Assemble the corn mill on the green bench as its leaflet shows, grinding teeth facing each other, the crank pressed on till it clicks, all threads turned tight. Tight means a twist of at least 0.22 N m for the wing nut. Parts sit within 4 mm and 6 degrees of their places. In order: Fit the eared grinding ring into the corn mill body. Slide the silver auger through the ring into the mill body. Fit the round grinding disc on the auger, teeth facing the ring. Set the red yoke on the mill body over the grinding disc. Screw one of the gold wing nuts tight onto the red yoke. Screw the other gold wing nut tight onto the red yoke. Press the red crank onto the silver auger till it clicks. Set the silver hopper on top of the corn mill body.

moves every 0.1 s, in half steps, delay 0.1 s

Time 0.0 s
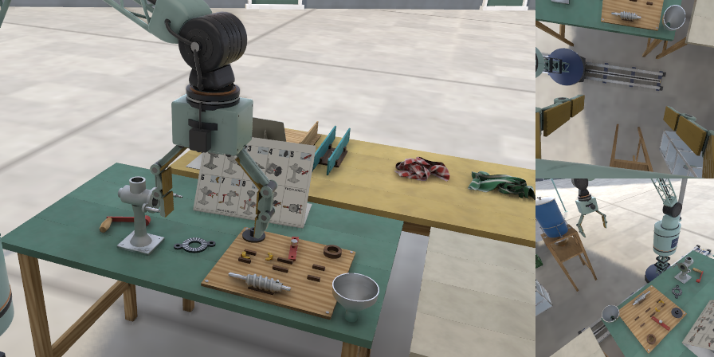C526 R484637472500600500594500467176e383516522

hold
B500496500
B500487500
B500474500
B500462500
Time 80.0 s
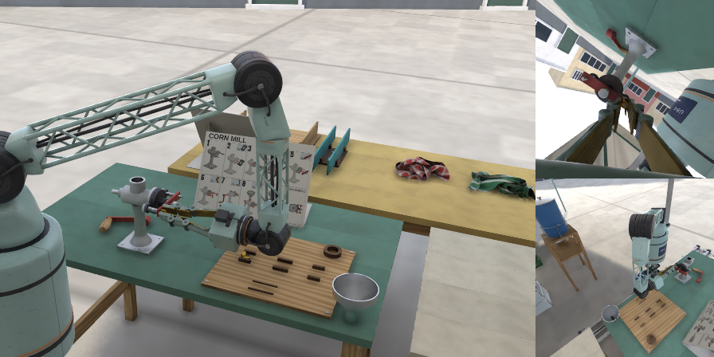C526 R438716617406500533470544415016e499599585

R500500500441502521500
R500500500471500510500
hold
R501500501500500500500
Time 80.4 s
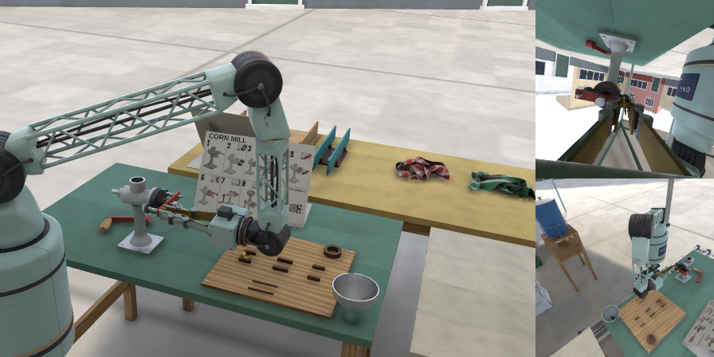C526 R438716617406500533467506406016e499599584

hold
R500500500486500505500
R500500500455500516500
R500500500435500524500
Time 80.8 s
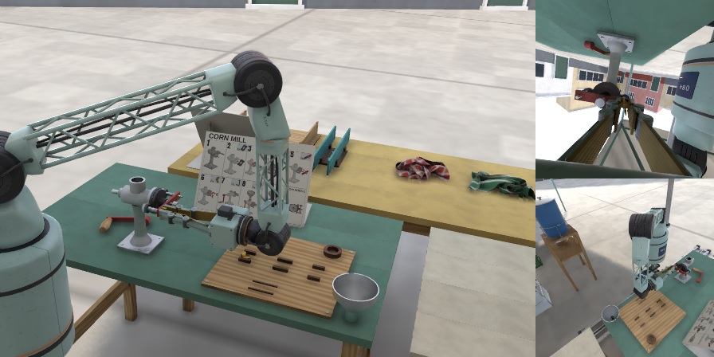C526 R438716617406500533467501406016e499599585

R500500500453500516500
R500500500481500506500
hold
hold
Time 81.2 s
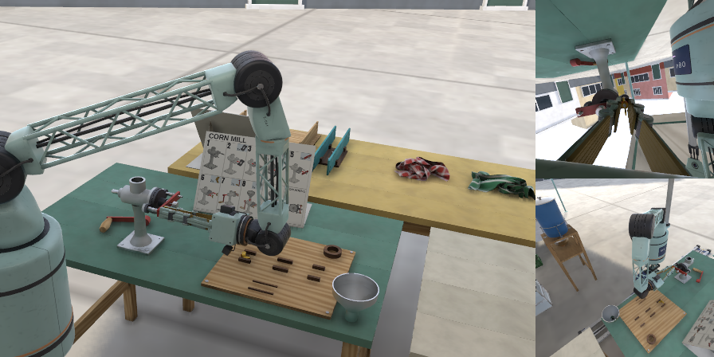C526 R438716617406500533469466411016e499599585

R501500501470500511500
R501500501437500523500
R501500501440500520500
R500500500471502510500
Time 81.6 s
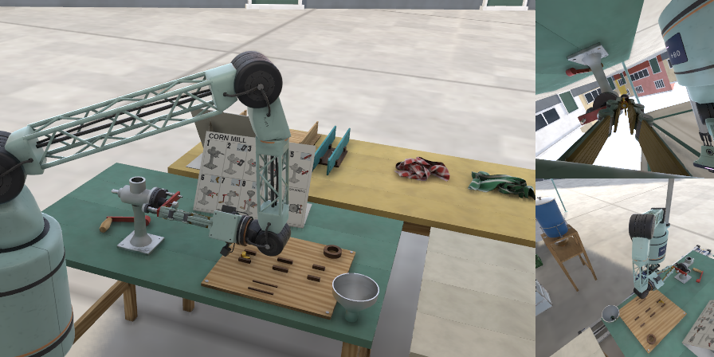C526 R438716617406500533473443422016e499599585

hold
R501500501499500501500
R501500501
hold
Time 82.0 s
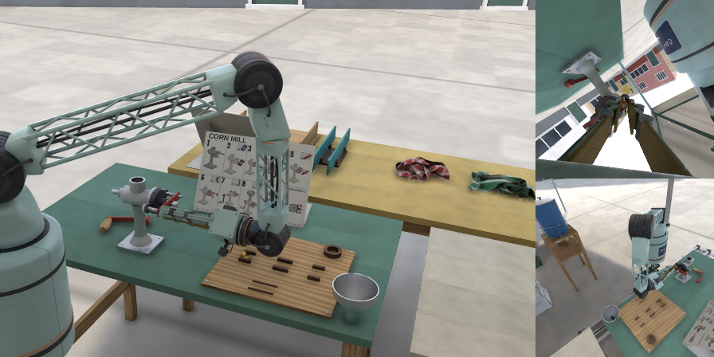C526 R438716617406500533476432431016e499599584

R500500500486502505500
R500500500455502514500
R501500501435500521500
R501500501453500516500
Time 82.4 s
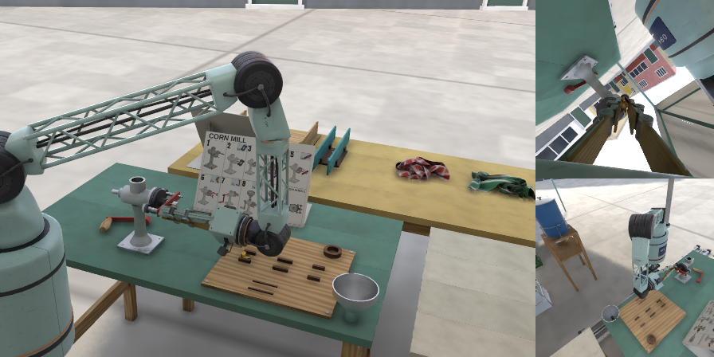C526 R438716617406500534480421443016e499599584

R501500501483500508500
hold
hold
R500500500468500510500
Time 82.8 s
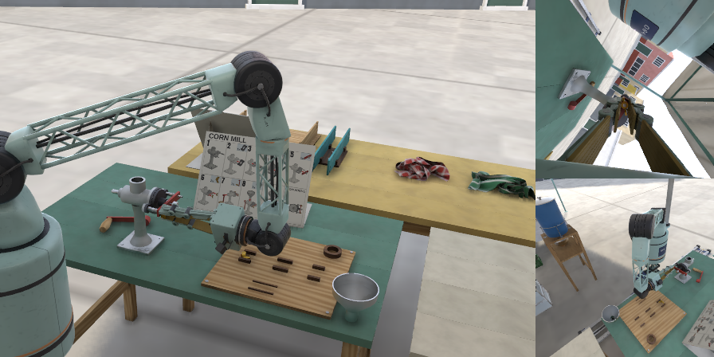C526 R438716617406500533487409461016e499599585

R500500500437500523500
R500500500441500521500
R501500501471500510500
hold
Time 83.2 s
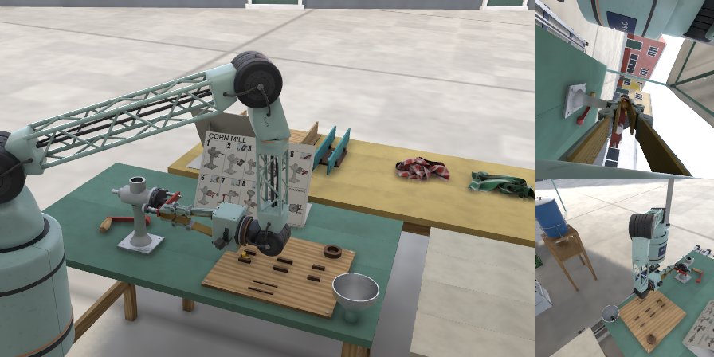C526 R438716617406500533498400494016e499599585

hold
R500500500467502511500
R500500500435502521500
R501500501441500521500
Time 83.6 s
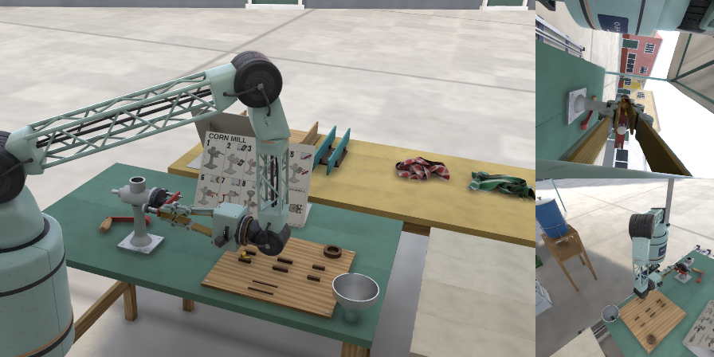C526 R438716617406500533503400508016e499599585

R501500501471500510500
R501500501494500503500
hold
hold
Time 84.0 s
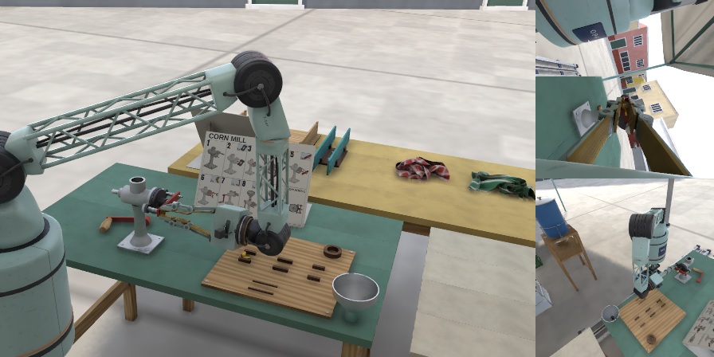C526 R438716617406500533512407535016e499599585

R501500499467500511500
R501500499437500523500
R500500500442500520500
R501500501471500510500
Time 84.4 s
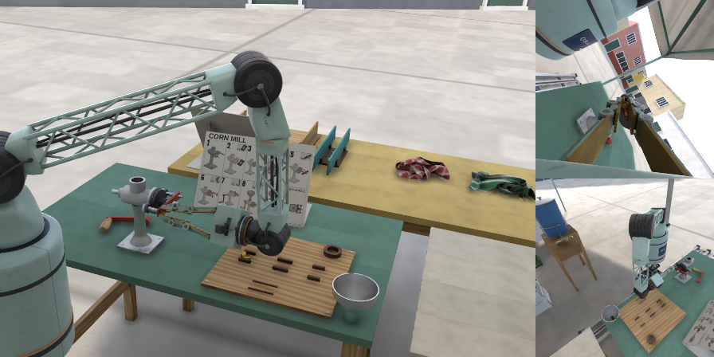C526 R438716617406500533520420556016e499599585

hold
hold
R501500499467500511500
R501500499434500522500
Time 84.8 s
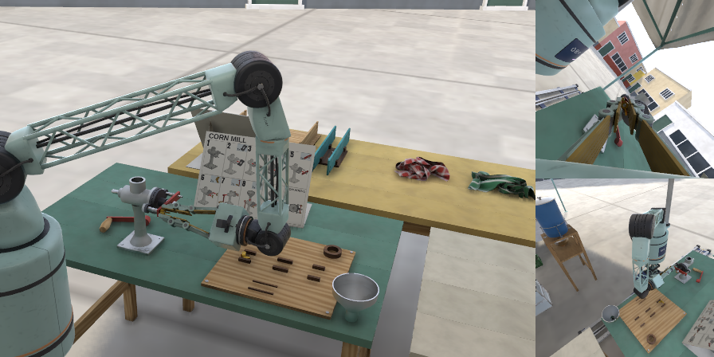C526 R438716617406500533523428566016e499599585

R503500500441500521500
R501500501471500510500
hold
hold
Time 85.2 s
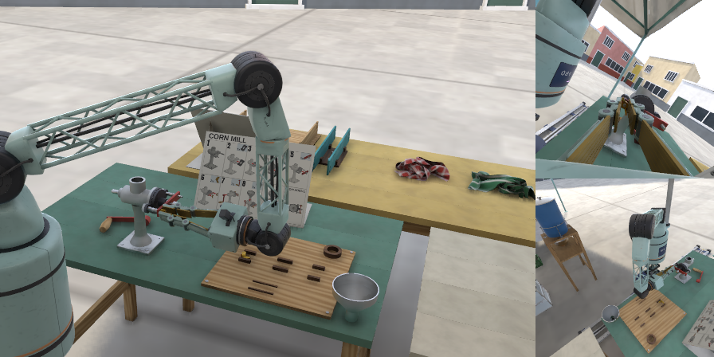C526 R438716617406500533530462587016e499599585

R503500500501500499514
hold
hold
hold
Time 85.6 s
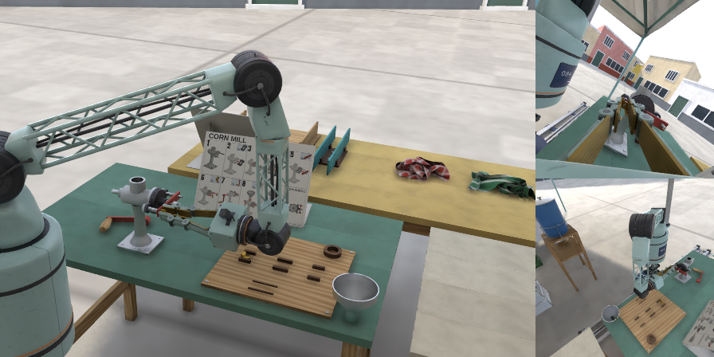C526 R438716617406500533530462587017e499599585

hold
hold
hold
R510500496
R522500491503500500500
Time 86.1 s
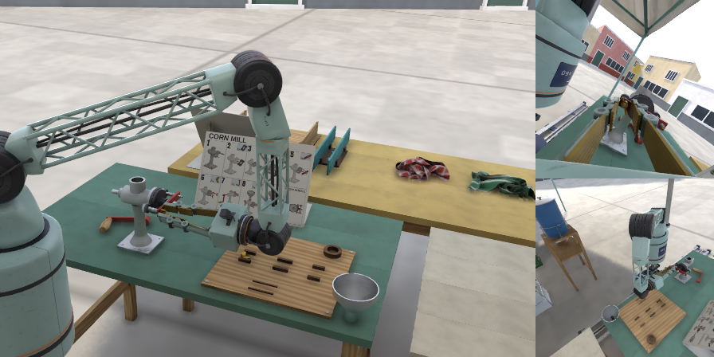C526 R438716617406500533530461587030e499599585

R526500490514500495500
R523500493532500490500
R513500496550500484500
R504502499566500478500
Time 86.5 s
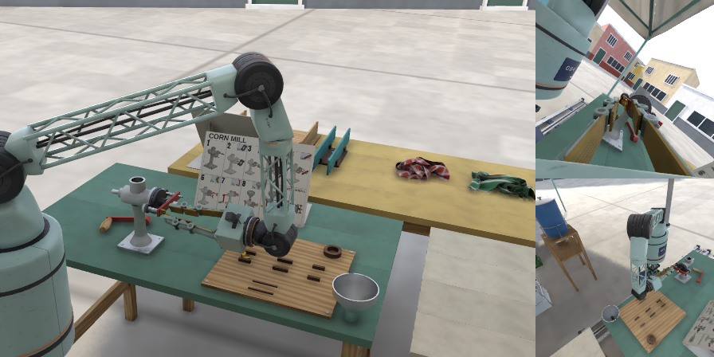C526 R443715615406500533528450582030e500599582

R500500500572500475500
R500500500573500474500
R500500500576500474500
R500500500576500474500
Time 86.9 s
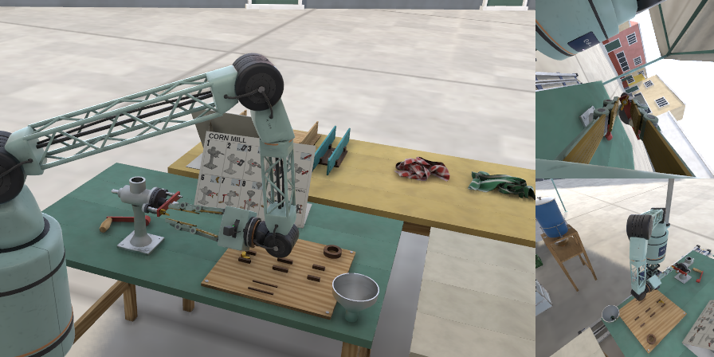C526 R443716615406500533515411543030e500600582

R503500500575500475500
R501500499575500475500
R500500500573500474500
R499500501573500474500
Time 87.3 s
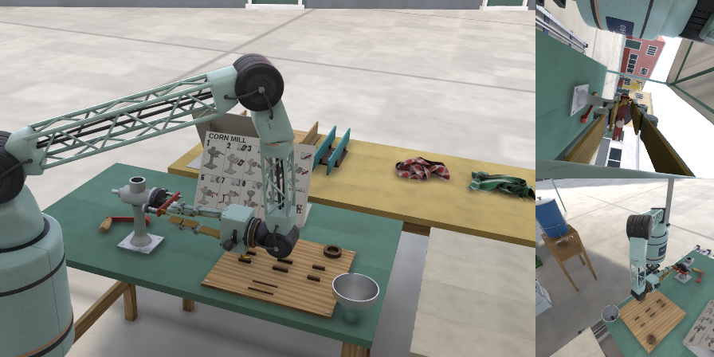C526 R444716615406500533495401486030e500600582

R500500500575500472500
R500500500576500474500
R500498500575500475500
R500500500573500474500
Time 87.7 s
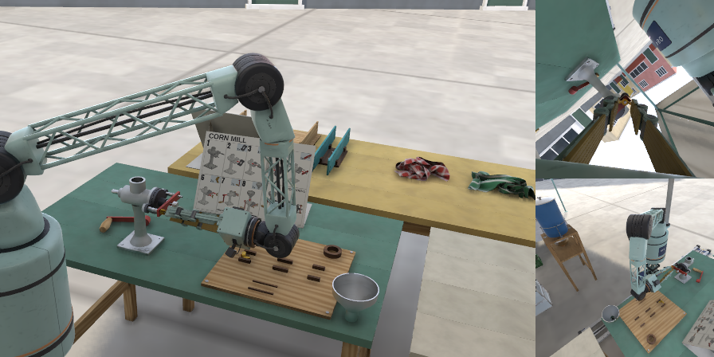C526 R444716615406500533477429434030e500600582

R500500500573500474500
R500500500575500475500
R499500501576500474500
R499500499573500474500
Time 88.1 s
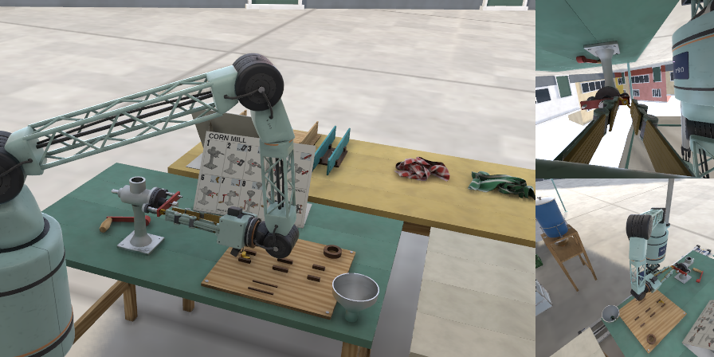C526 R444716615406500533467482407030e500600582

R497500500568500476500
R490500504549500482500
R480500508526500490500
R474500510510498496500
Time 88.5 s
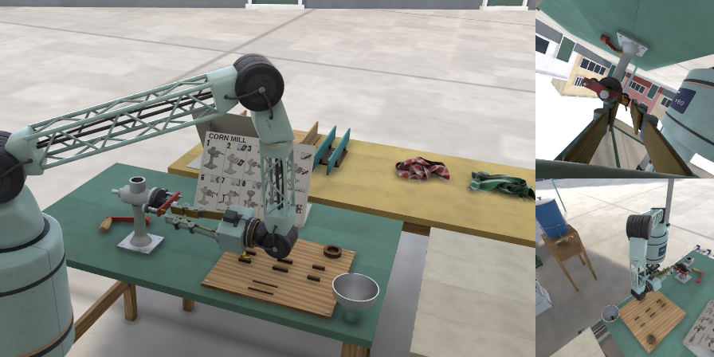C526 R443716615406500534468534411030e500600582

R476500509501498499483
R486500505
hold
hold
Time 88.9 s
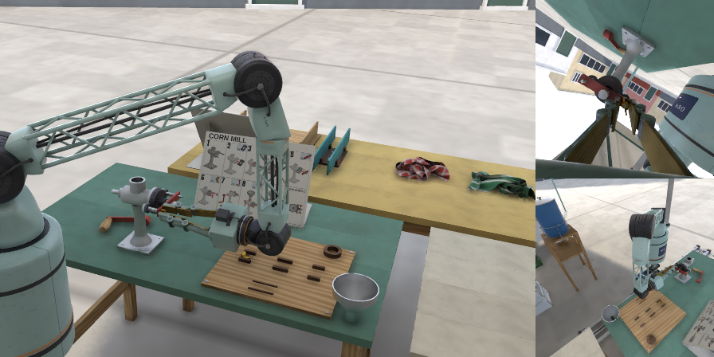C526 R438716617406500533470539413016e499599585

R501500499496500501500
R503500500468500510496
R501500501438500521500
R501500501438502521500
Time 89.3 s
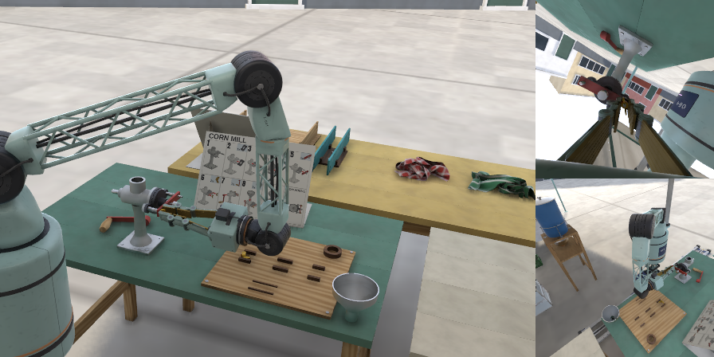C526 R438716617406500533469528409016e499599585

R501500499468502513500
hold
R503500500499500501500
hold
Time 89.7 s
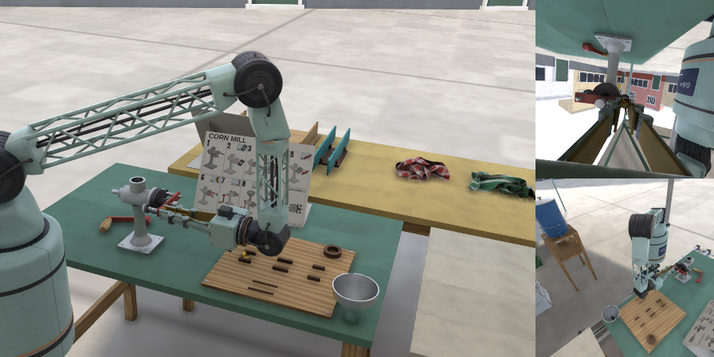C526 R438716617406500534466499406016e499599584

hold
R501500501471500510500
R501500501442500520500
R501500501432500524500
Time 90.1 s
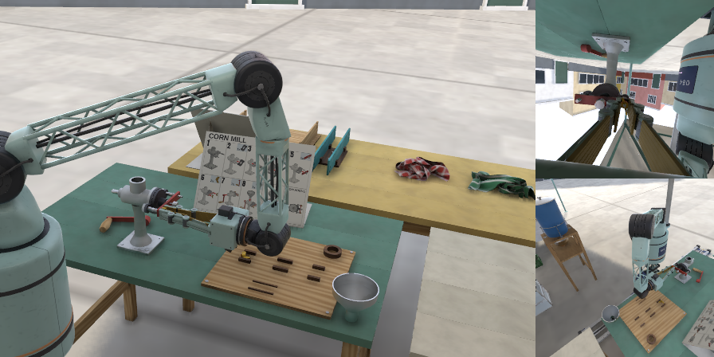C526 R438716617406500533467490406016e499599585

R503500500437500523500
R503500500458500514500
hold
hold
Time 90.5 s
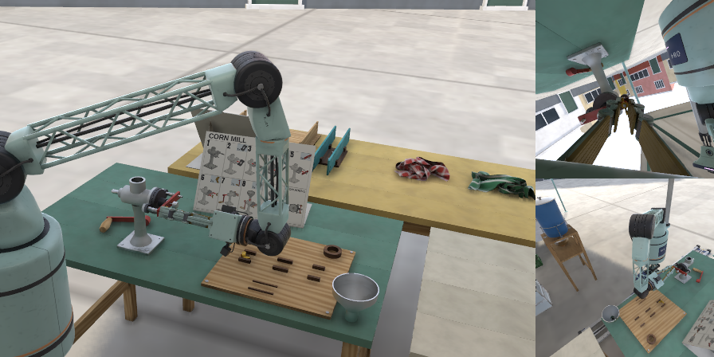C526 R438716617405500533472448419017e499599585

hold
R500500500496502501517
hold
hold
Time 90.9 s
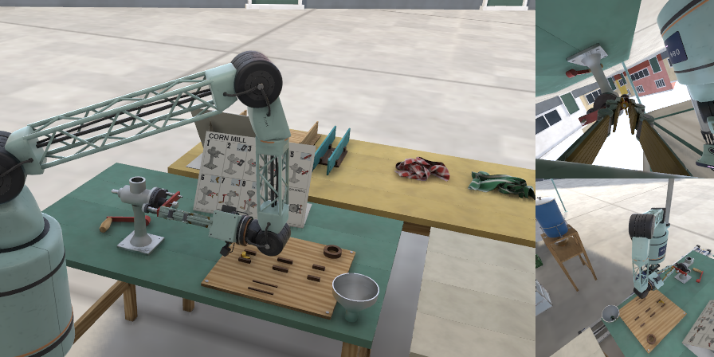C526 R438716617406500533472447420025e499599585

hold
hold
hold
R513500496
R527500491
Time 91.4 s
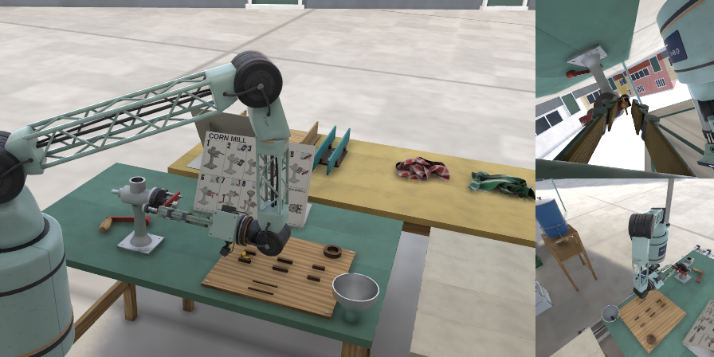C526 R438716617406500533472446421034e499599584

R547502487497504497500
R562506484493508493513
R563514489485520481500
R557524500477530472500
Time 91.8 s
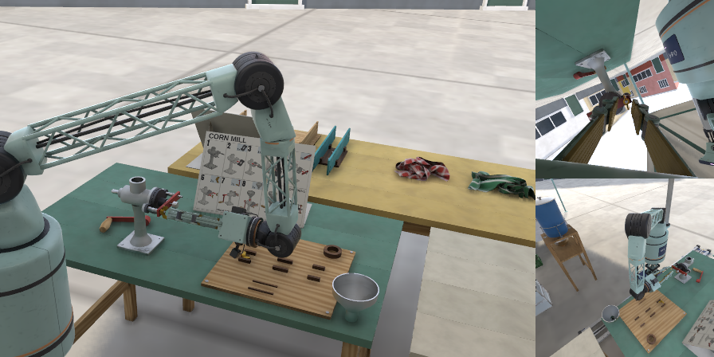C526 R447716614407504536468445423034e500598579

R554524502475536466500
R558526504472538463500
R557522503469536463500
R557522503469536463500
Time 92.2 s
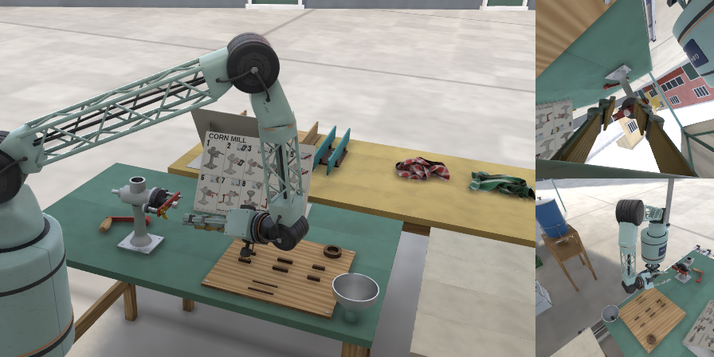C526 R460722615421530554440443444047e496582565

R558524504471536462500
R558524501471536462500
R557524503469536463500
R557522503469536463500
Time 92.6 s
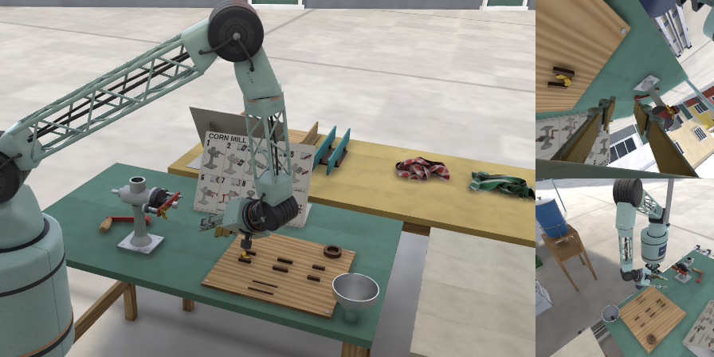C526 R473727616449559562415453475047e487563560

R554520502470534465500
R548518502472532466500
R541516500476526471500
R532512503478522476500
